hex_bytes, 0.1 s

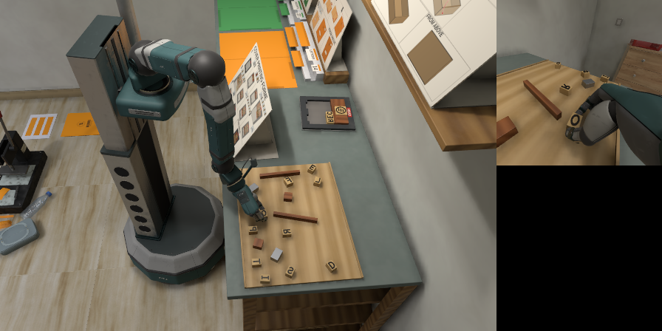R 57 1143 720, 51 86 9, 17 0 -98, 14, tips 15 26 124, 15 67 126, 6 43 69. Base. Camera 1172, 0 77 63, 100 0 0

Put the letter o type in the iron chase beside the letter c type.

7FD80080C800800800FFF800800800800800800800800800800800800
